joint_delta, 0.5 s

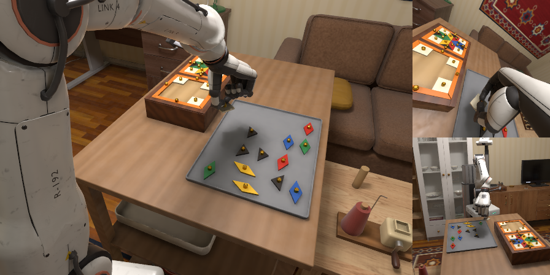R joints 17 7 108 -32 36 24, 632 -197 120, -1 -2 -100, 83 -56 0, 0, tips 25 52 155, 26 79 157, 9 62 100, -14 58 89, -30 57 80. Torso joints 342. Base. Camera -87 -218 578, 77 8 -63, 13 -99 3

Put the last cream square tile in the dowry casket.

R413534446609492350500t500502499i500499500m500500500r500500500l501500500 B500500500
